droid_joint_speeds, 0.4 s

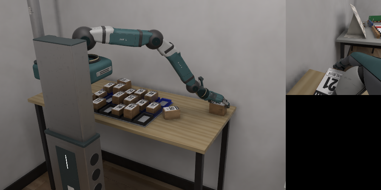R joints 44 89 59 -21 59, 618 -492 66, 68 6 -73, 5 -100 -3, 96, tips 16 -10 124, 21 104 125, 4 103 125. Torso joints 862. Base. Camera -978 -1006 851, 76 50 -40, 54 -84 -3

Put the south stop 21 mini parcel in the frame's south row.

[0.00, 0.04, -0.05, 0.01, 0.00, 0.17, 0.000, 0.021, 0.005, 0.000, -0.011, 0.003, -0.001, -0.004, 0.001, 0.000, 0.000, 0.000, 0.000]
